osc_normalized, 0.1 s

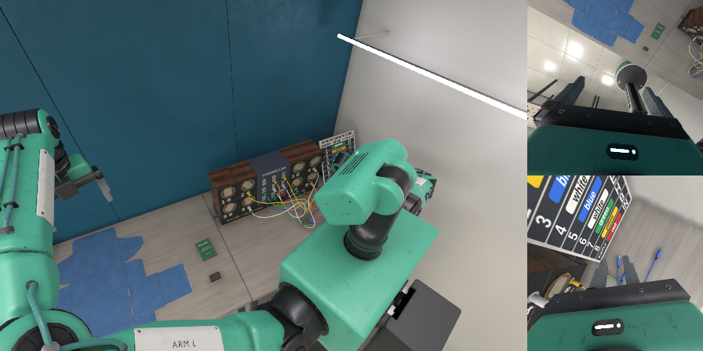R 469 -717 168, 15 -46 -88, -95 -32 1, 29. L 528 396 781, 0 0 -100, 0 -100 0, 110. Base. Camera -34 391 1283, 50 -50 -70, -70 -71 1

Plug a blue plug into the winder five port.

[0.004, -0.005, -0.015, -0.005, -0.011, -0.001, 0.48, 0.000, 0.000, 0.000, 0.000, 0.000, 0.000, -1.00, 0.000, 0.000, 0.000]
